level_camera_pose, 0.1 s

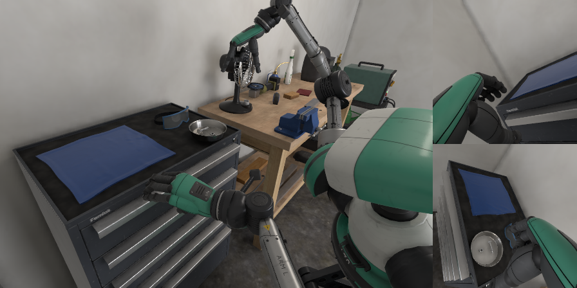R 87 162 782, 0 100 0, -100 0 -7, 72, tips 15 -12 123, 16 105 124, 6 44 74, -10 40 67, -21 39 60. L -97 378 398, -63 70 35, 69 70 -16, 72, tips 15 -4 124, 21 -91 126, 4 -89 126, -12 -88 121, -28 -90 109. Camera 1398, 2 50 87, 100 -4 0
R522541446500600500400500493072t500500500i500500500m500500500r500500500l500500500 L476594350437570535569570484072t500500500i500500500m500500500r500500500l500500500

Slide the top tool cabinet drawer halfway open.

Rr500500501 L476603354431559543558580483063t500495500i500504500m500505500r500503500l500504501
